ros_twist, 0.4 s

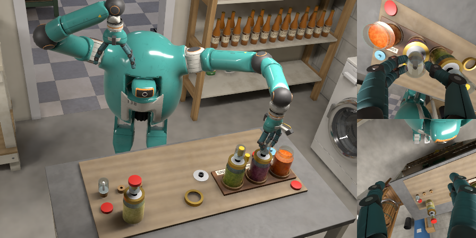R 282 -114 397, 0 0 -100, 0 100 0, 126, tips 0 -75 146, 12 74 147, -12 74 147. L 504 502 209, -1 1 -100, 66 -75 -1, 31, tips 0 24 144, 12 -25 147, -12 -24 146. Base. Camera 1677 14 1259, -77 8 -63, 3 99 10

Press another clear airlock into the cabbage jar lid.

right_twist: {linear: {x: 0.000, y: 0.000, z: 0.000}, angular: {x: 0.00, y: 0.00, z: 0.00}}
right_gripper: {position: 0.126}
right_thumb: {thumb_x: 0.000, thumb_y: 0.000, thumb_z: 0.000}
right_index: {index_x: 0.000, index_y: 0.000, index_z: 0.000}
right_middle: {middle_x: 0.000, middle_y: 0.000, middle_z: 0.000}
left_twist: {linear: {x: -0.049, y: -0.015, z: 0.082}, angular: {x: 0.00, y: 0.00, z: 0.02}}
left_gripper: {position: 0.046}
left_thumb: {thumb_x: 0.000, thumb_y: 0.028, thumb_z: 0.002}
left_index: {index_x: 0.000, index_y: -0.021, index_z: 0.001}
left_middle: {middle_x: 0.000, middle_y: -0.021, middle_z: 0.001}
cmd_vel: {linear: {x: 0.000, y: 0.000}, angular: {z: 0.000}}
